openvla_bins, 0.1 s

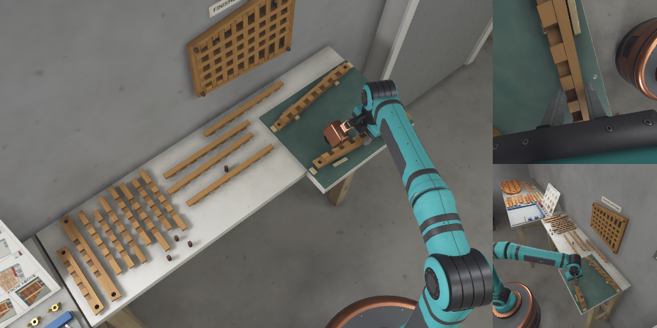R 372 -86 1581, 1 46 89, 51 76 -40, 29. Camera 1419, -1 -46 -89

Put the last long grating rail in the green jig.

128 130 131 128 129 128 1
